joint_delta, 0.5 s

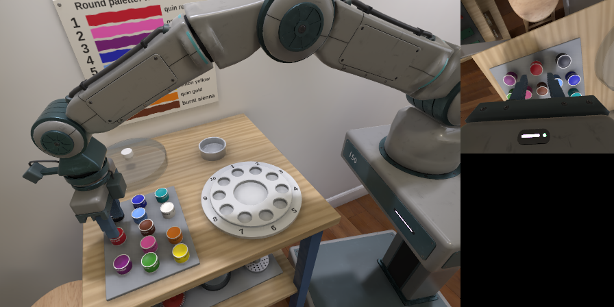R joints -6 59 -6 57 5 64 1, 735 43 886, 0 0 -100, 0 -100 0, 39. Torso joints 517. Base. Camera 531 412 1317, -8 -78 -63, -99 15 -6

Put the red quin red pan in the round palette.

R500527501477501495502500 B500500500
